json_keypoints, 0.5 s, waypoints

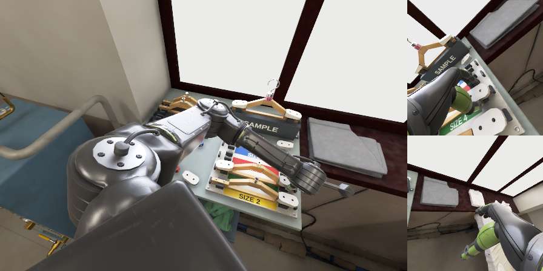R 579 -114 399, 0 0 -100, 100 0 0, 96, tips 15 -12 123, 21 106 124, 4 106 125, -13 107 122, -28 104 102. L 503 137 44, 0 1 -100, -85 -53 -1, 34, tips 15 -22 124, 24 -71 125, 6 -70 125, -10 -43 56, -22 -41 51. Base. Head 54 48. Camera 71 64 640, 39 54 -74, 81 -59 0
{"right": {"points": [579.2, -114.3, 518.8, 521.0, -114.4, 398.9, 637.0, -114.4, 398.6], "thumb": [14.9, -12.0, 123.1], "index": [21.1, 105.6, 124.2], "middle": [3.9, 106.3, 125.3], "ring": [-12.5, 106.7, 121.6], "little": [-28.2, 104.4, 102.2]}, "left": {"points": [503.4, 135.5, 164.3, 480.6, 122.6, 44.2, 526.1, 151.0, 44.5], "thumb": [14.6, -21.7, 124.4], "index": [23.9, -71.0, 125.3], "middle": [6.4, -69.6, 125.2], "ring": [-10.0, -43.0, 56.0], "little": [-21.7, -41.5, 51.1]}, "base": [0.0, 0.0, 0.000], "head": [0.944, 0.833]}

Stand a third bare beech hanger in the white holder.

{"right": {"points": [579.4, -114.7, 518.7, 521.1, -115.0, 398.8, 637.1, -115.0, 398.5]}, "left": {"points": [499.8, 159.9, 218.2, 473.9, 145.1, 98.1, 525.6, 177.4, 98.4], "thumb": [14.6, -18.8, 124.4], "index": [23.8, -74.6, 125.2], "middle": [6.4, -74.4, 125.2], "ring": [-10.0, -42.0, 58.9], "little": [-21.7, -40.5, 53.6]}, "base": [0.2, 0.0, 0.000]}
